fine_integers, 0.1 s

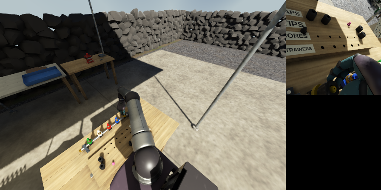R 567 -212 78, 0 0 -100, -67 74 0, 26, tips 15 26 124, 24 66 125, 6 67 125, -10 43 56, -22 42 51. Base. Camera 1 92 887, 51 -53 -68, -72 -69 0
56746,-21179,7785,-11211,29296,37,2611,1528,2558,12410,2415,6632,12507,554,6706,12512,-998,4296,5592,-2199,4229,5090,0,0,0

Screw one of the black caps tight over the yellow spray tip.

56818,-21136,7477,-11215,29299,25,1102,1673,4220,11977,2294,5946,12350,547,5894,12247,-1009,4320,5582,-2164,4230,5080,-17,22,1
